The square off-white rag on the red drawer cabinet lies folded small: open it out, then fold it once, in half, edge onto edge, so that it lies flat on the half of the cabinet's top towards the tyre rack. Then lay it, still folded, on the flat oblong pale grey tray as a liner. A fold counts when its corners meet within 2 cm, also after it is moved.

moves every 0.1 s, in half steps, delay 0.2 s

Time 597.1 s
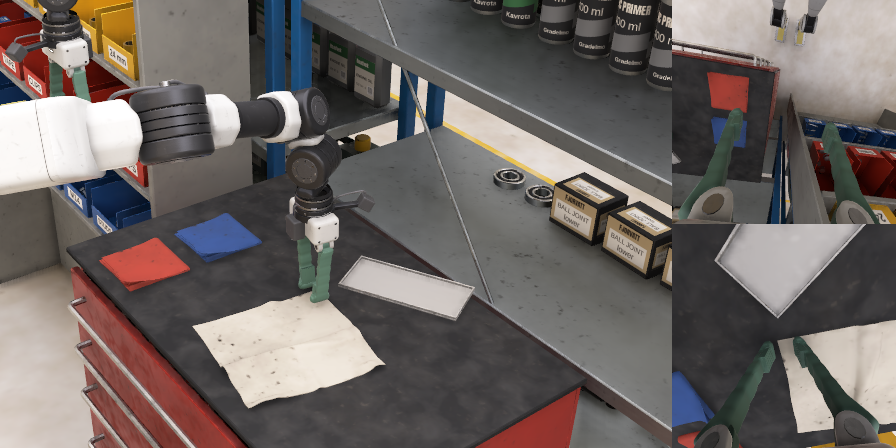C532 R498764612501600500546500411023e450659563 L389711663500600500440500580124e324597691

R500508500
hold
hold
R501508498
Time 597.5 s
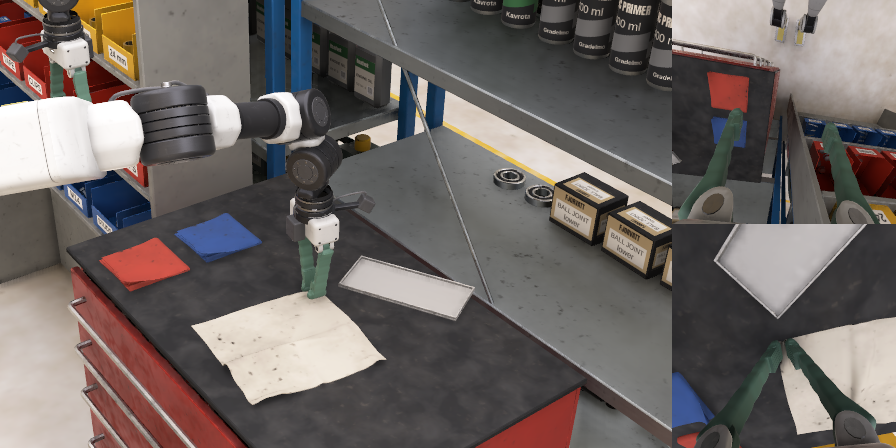C532 R498764612501600500546500411006e450659563 L389711663500600500440500580124e324597691

hold
R501510498
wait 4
R500500491
R501488482
R503474470
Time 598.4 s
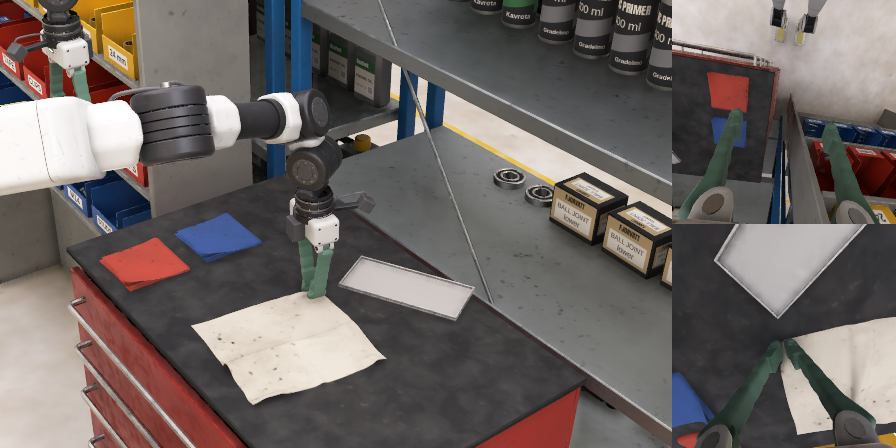C532 R498764612501600500547500411005e450659562 L389711663500600500440500580124e324597691

R502464458
R501470444499500502500
R501478435
R504488429
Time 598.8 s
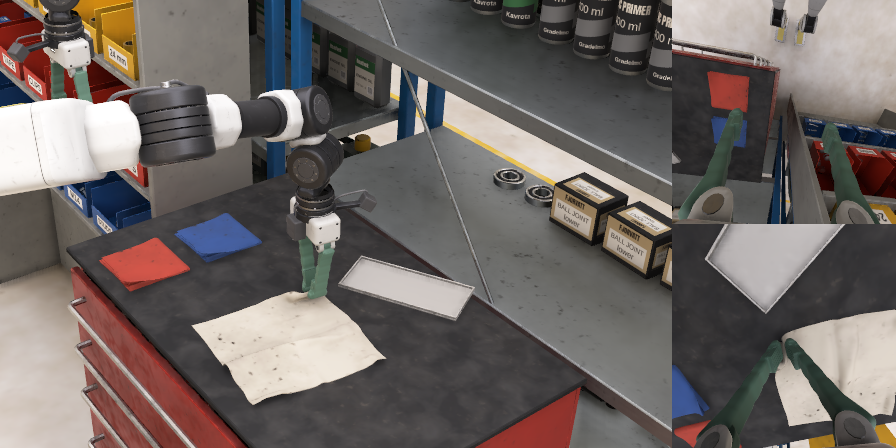C532 R498758605501600501547500411005e451655553 L389711663500600500440500580124e324597691

R504492429
R503494427
R503494427
R503498427
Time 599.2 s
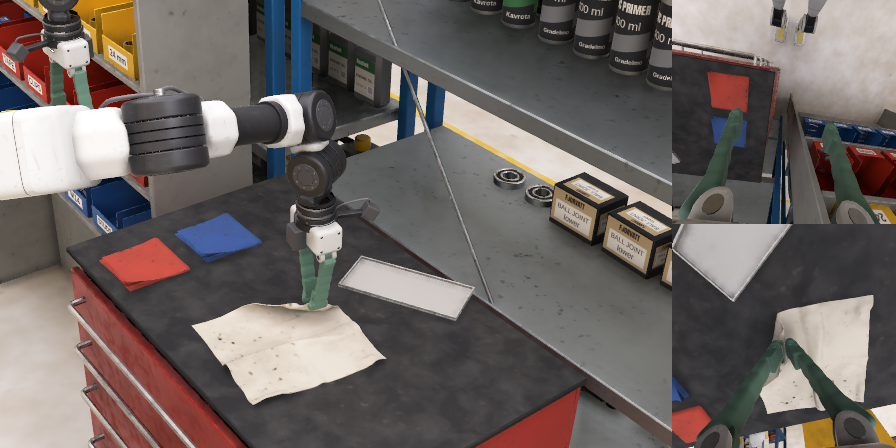C532 R499756590500600500546500411005e450653539 L389711663500600500440500580124e324597691

R502502428497500501500
R502506428
R503506436e488498455
R501504451e491498466
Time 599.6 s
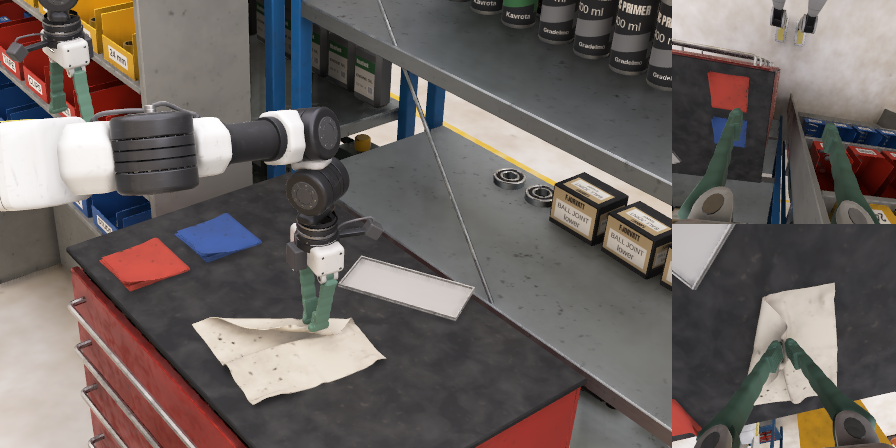C532 R499756574500600499547500411005e448653528 L389711663500600500440500580124e324597691

R501502469e492500477
R500502484e495502488
Re497500496
hold
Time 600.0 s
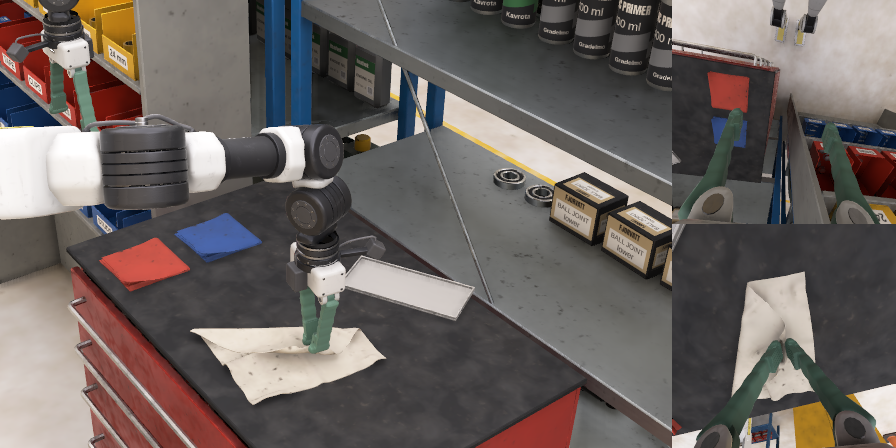C532 R500756565500600499546500411005e447653522 L389711663500600500440500580124e324597691

hold
hold
hold
hold
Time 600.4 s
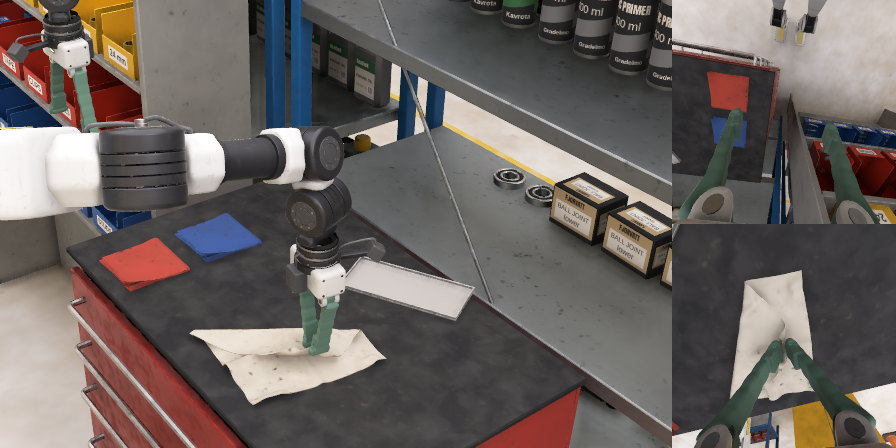C532 R500756565500600499546499411005e447653522 L389711663500600500440500580124e324597691

hold
hold
hold
hold
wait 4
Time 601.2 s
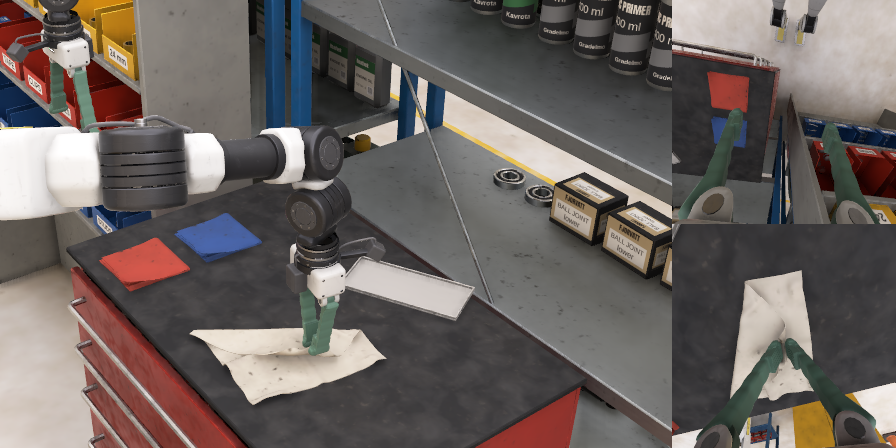C532 R500756565500600499546499411005e447653522 L389711663500600500440500580124e324597691

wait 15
R507500499
R519498499
R532500499503500499500
R543500500
R545502501
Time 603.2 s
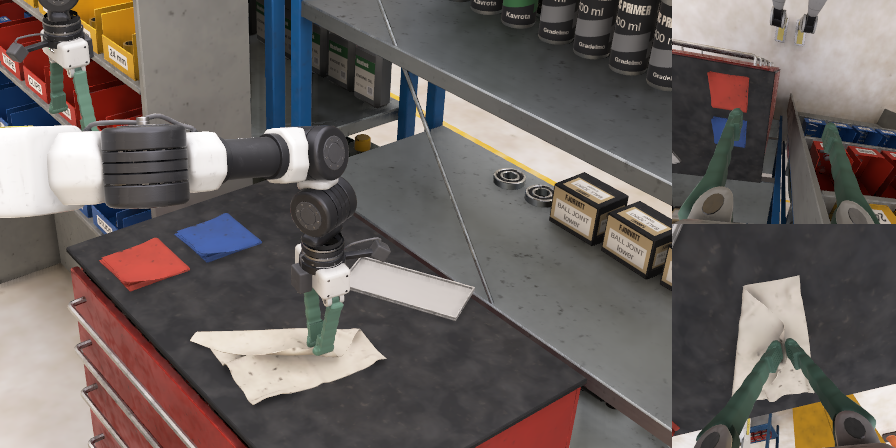C532 R503756565500600500547500411005e448654525 L389711663500600500440500580124e324597691

R544502503
R537502504
R525500504
hold
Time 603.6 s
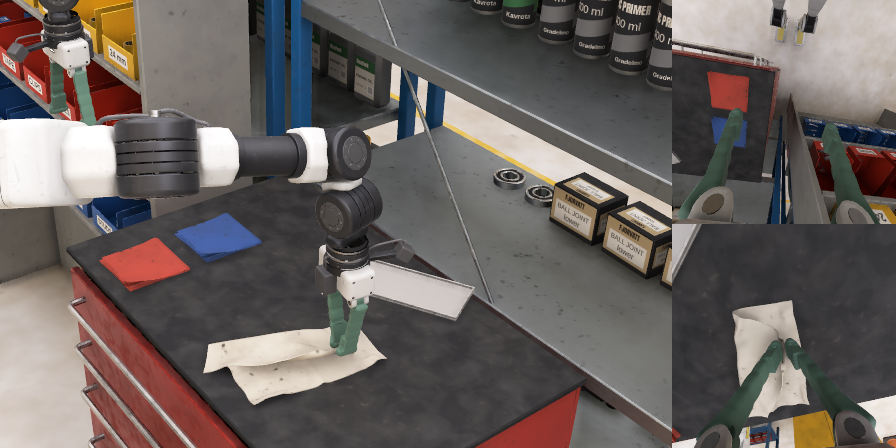C532 R512757565499600500546501411005e450656534 L389711663500600500440500580124e324597691

R503500499
hold
hold
hold
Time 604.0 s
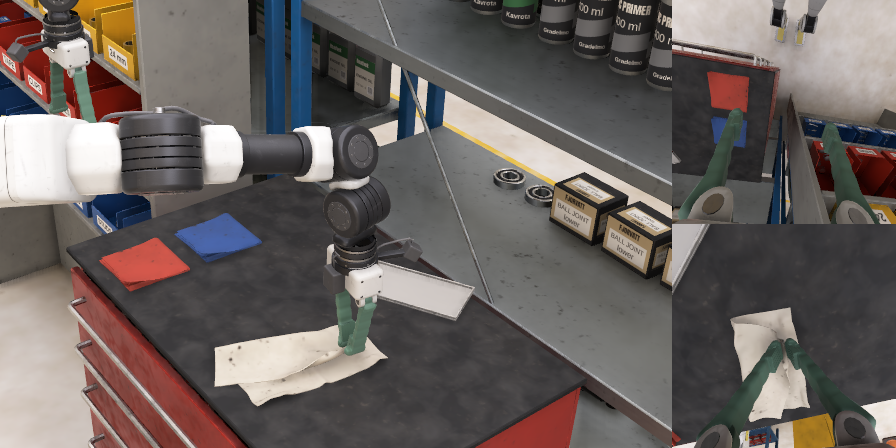C532 R514757565500600500547500412005e450656536 L389711663500600500440500580124e324597691

hold
hold
R500500500
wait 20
R506500501
R513500505
R525504509
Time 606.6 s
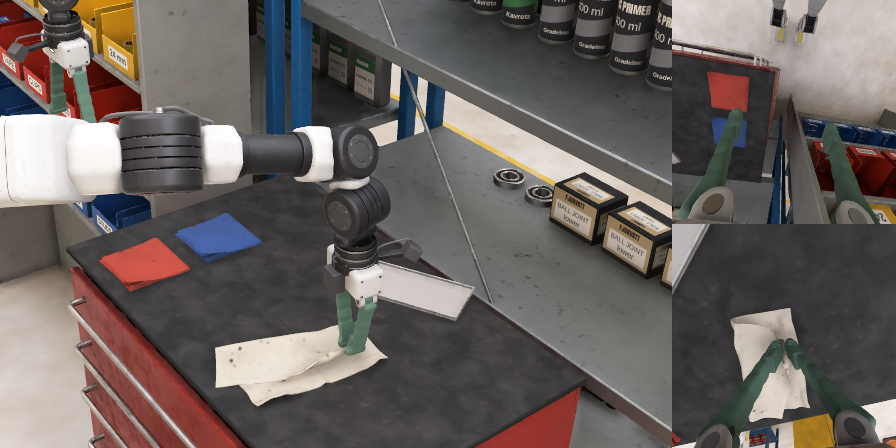C532 R514757565500600500547500411005e450656536 L389711663500600500440500580124e324597691

R534504514
R536506517
R533506518e504540577
R526504514e500538568
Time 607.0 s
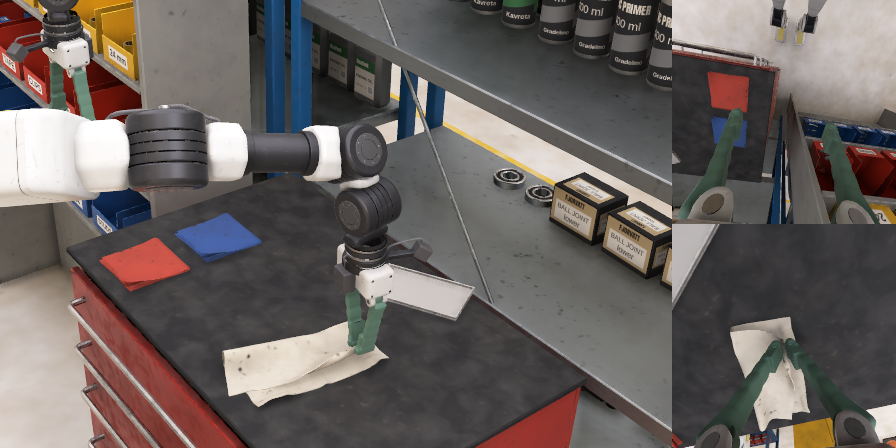C532 R519757568500600501547501411005e452660548 L389711663500600500440500580124e324597691

R517502511
R508500506
R504502502
hold
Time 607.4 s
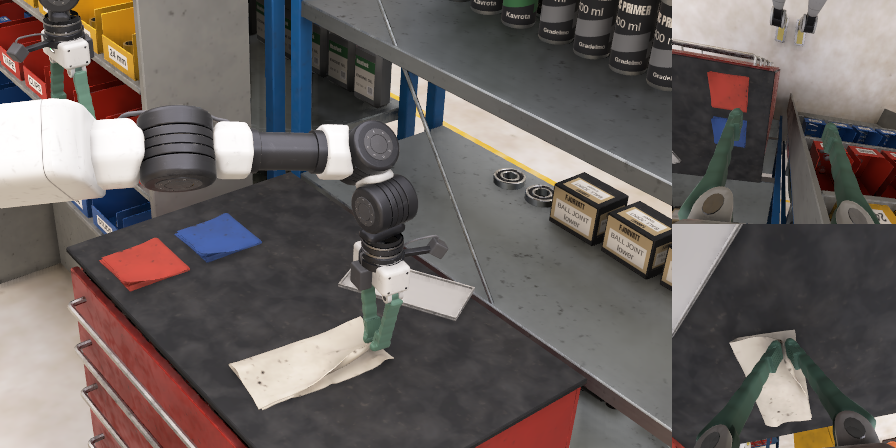C532 R524758570500600500547500411005e451666559 L389711663500600500440500580124e324597691

hold
hold
hold
hold
hold
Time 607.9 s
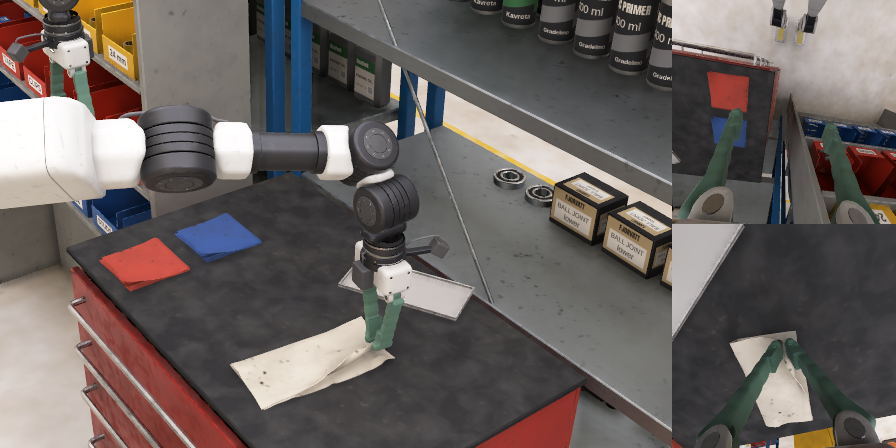C532 R524758571500600500547500411005e451666559 L389711663500600500440500580124e324597691

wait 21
R500502500
R501506498
R503512499
R503516499
R503514499
R503510499
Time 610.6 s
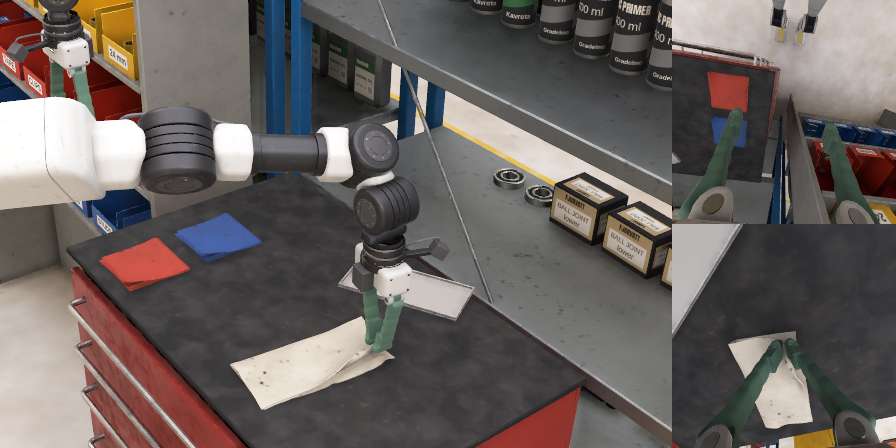C532 R525760570500600500546500411005e451668560 L389711663500600500440500580124e324597691

hold
R500502500
hold
hold
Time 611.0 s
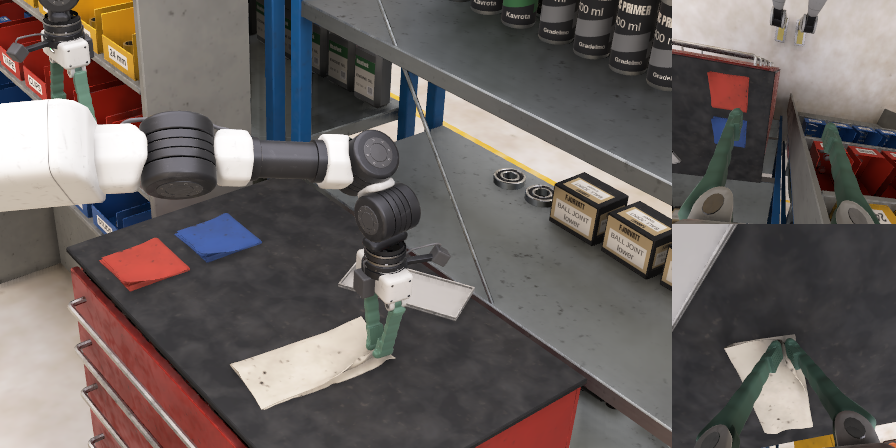C532 R525762570500600500546500411005e451669560 L389711663500600500440500580124e324597691

R500500500500500500515
hold
hold
hold
R501500503500500500517
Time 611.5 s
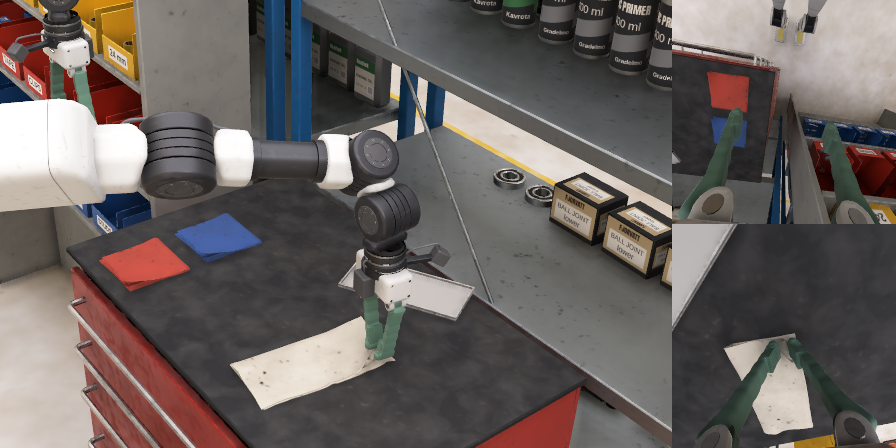C532 R525762570500600500546500411021e451669560 L389711663500600500440500580124e324597691

hold
hold
hold
R502502496498500499500
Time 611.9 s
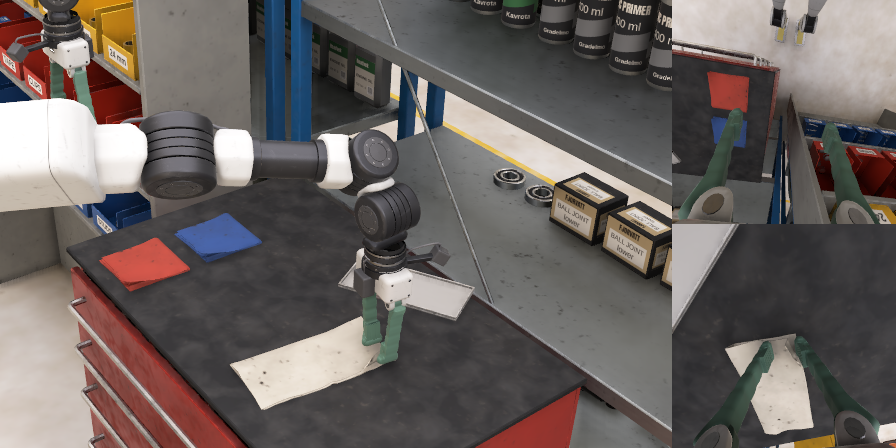C532 R525762571500600500546500411038e451669560 L389711663500600500440500580124e324597691

R504504493
R508504486495500497500
R512502477491500495500
R516500470488500493500
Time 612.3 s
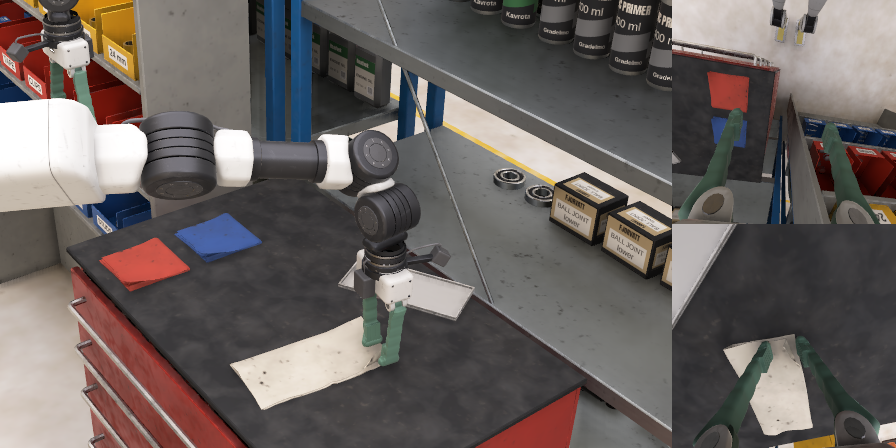C532 R526762569500600499546499411038e451670561 L389711663500600500440500580124e324597691

R520498463486500492500e498514512
R519490465488500493500e498512512
R516478470489500494500e499500506
R508462477493506496500e499490506
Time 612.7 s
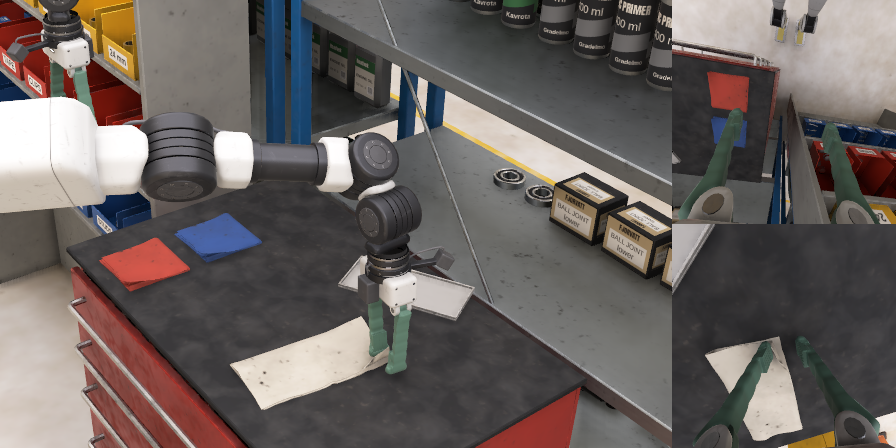C532 R529762563505599490546489412038e451672562 L389711663500600500440500580124e324597691

R498452487496512498500
R480452496501526498500e503456477
R462464502503542499500e503436443
R452470504506552501488
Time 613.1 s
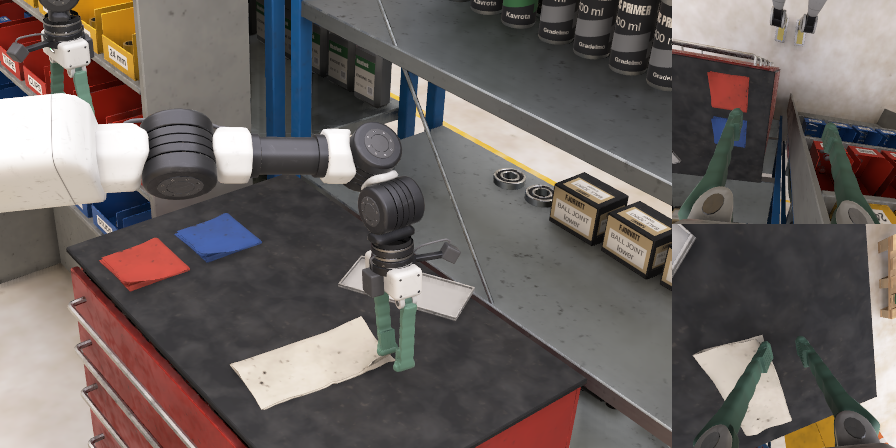C532 R530754559507599486540484410038e451667561 L389711663500600500440500580124e324597690

R443474505507560499500
R442476507507564499500
R441476509507566499500
R441478509507566499500
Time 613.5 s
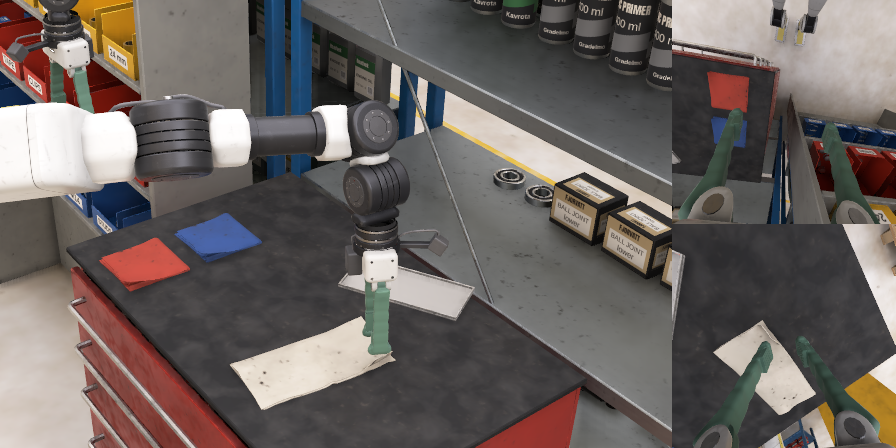C532 R520747560503599488501488401031e451656543 L389711663500600500440500580124e324597691

R441476509507566499500e485468435
R441478509509566500500e484466441
R442478507509568500500e483472443
R443478508507566499500e480484444
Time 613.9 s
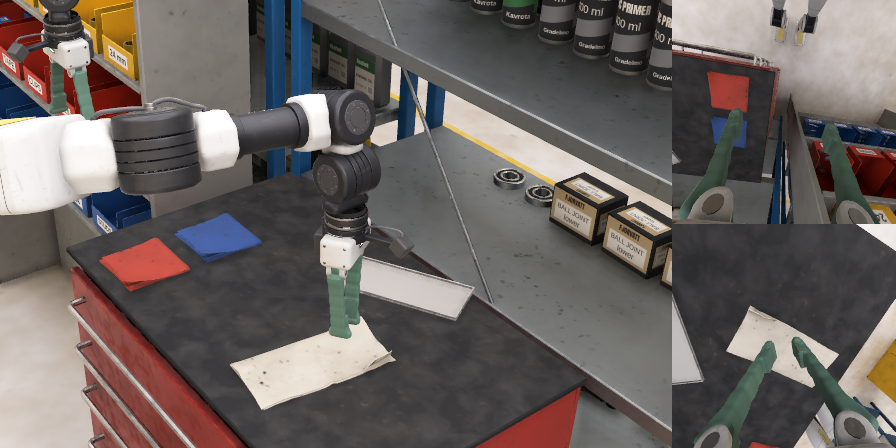C532 R507742562501600493455494411026e448650528 L389711663500600500440500580124e324597691

R446480507507562499500e481486447
R453482507506554501500e487490457
R467484507506540501500e488494468
R480494503504524502500e493496483
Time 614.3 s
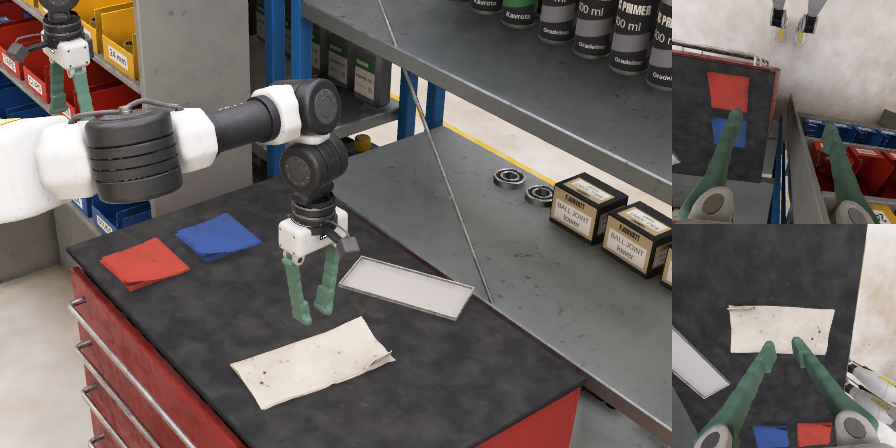C532 R496737563500600498419499441026e444647516 L389711663500600500440500580124e324597691

R491498500e497498494
hold
R500502500
R502500501500500500500
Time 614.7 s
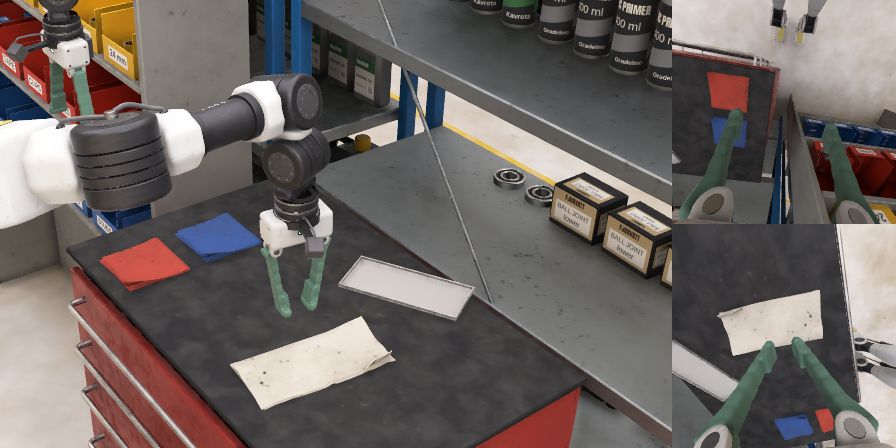C532 R492736564500600500411500454026e443646514 L389711663500600500440500580124e324598691

R507504504
R518512509498500499500e507494524
R537524520496498498488e514488551
R558540531495498497500
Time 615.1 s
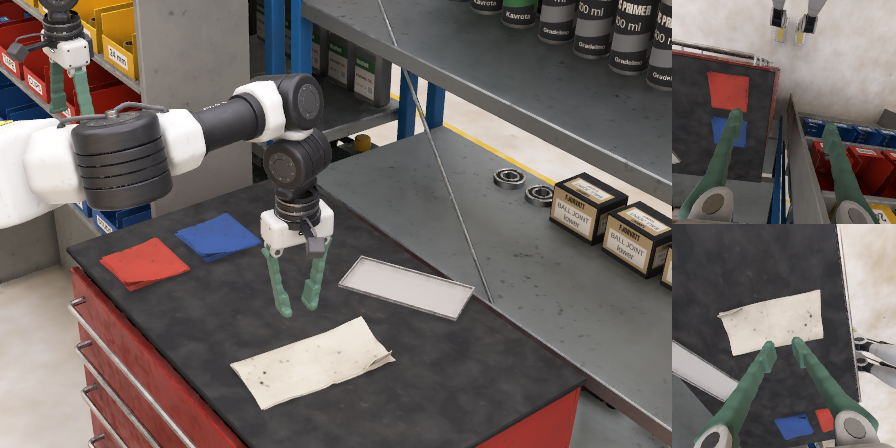C532 R493737564500600500411500454026e443646516 L389711663500600500440500580124e324597691

R573554537493498496500
R582558542493498496500
R581556539494496494500
R569558532494496494500
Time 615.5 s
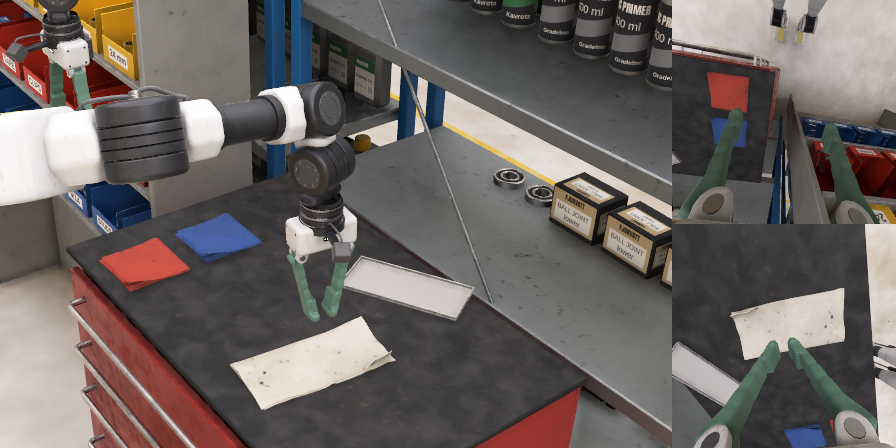C532 R506746571501600496412499452014e449649537 L389711663500600500440500580124e324597690

R554556522
R536550506498498495500
R525540488
R520526475
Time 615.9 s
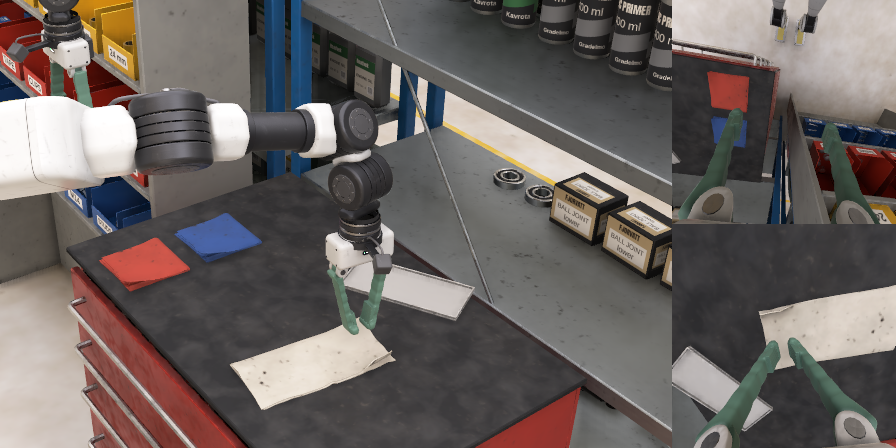C532 R519758577503600493413499451014e451661556 L389711663500600500440500580124e324597690

R520514467
R520506467
R518502471
R513502480
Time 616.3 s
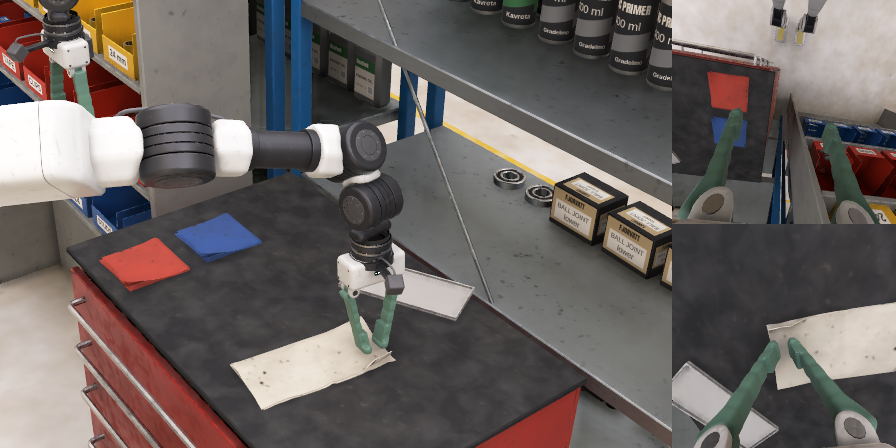C532 R523762572504600493413500450014e452665557 L389711663500600500440500580124e324597691

R509500487
R504500493
hold
hold
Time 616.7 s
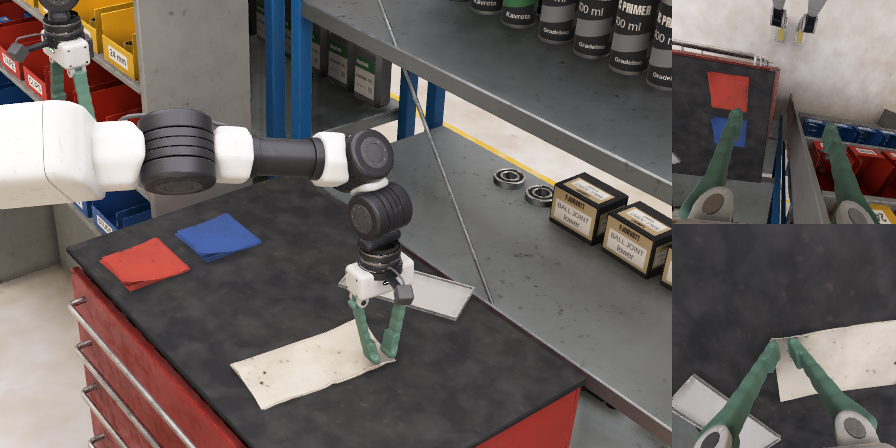C532 R526763568505600493413500450014e452667557 L389711663500600500440500580124e324597691

hold
R500504500
R500508500
R501510498
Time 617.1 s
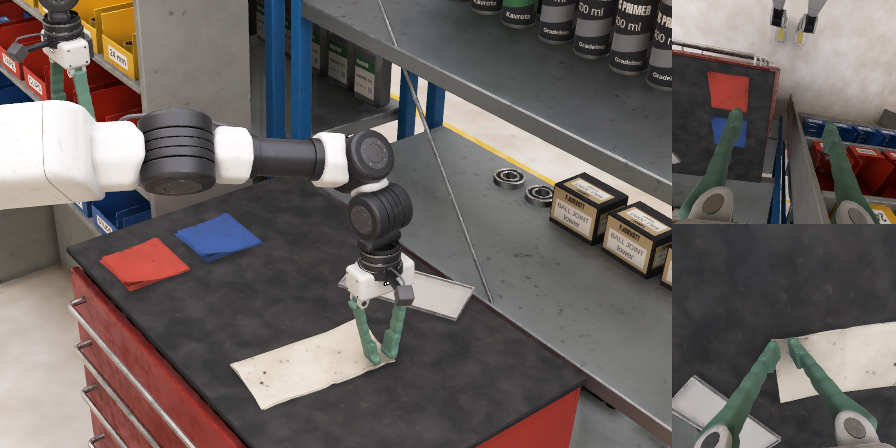C532 R526763568505600493413500450014e452667557 L389711663500600500440500580124e324597691

R501510498
R501512498
hold
R501510498499500502500
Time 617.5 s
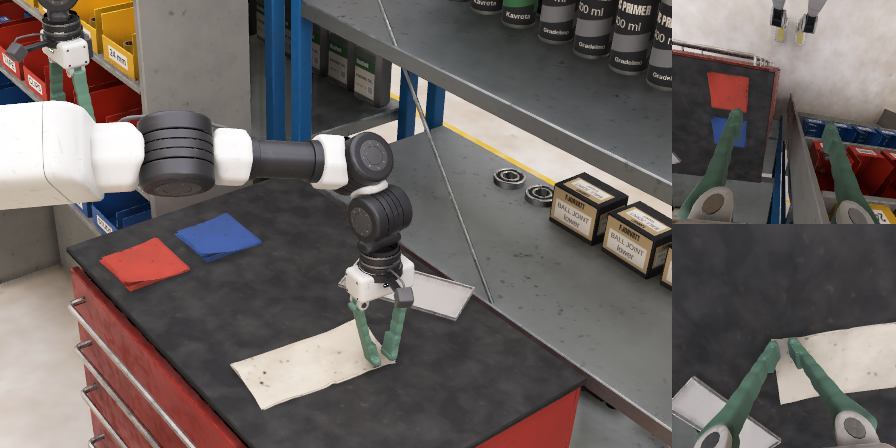C532 R526764568505600493413501450013e452668557 L389711663500600500440500580124e324597691

hold
hold
R499496497
R496482498
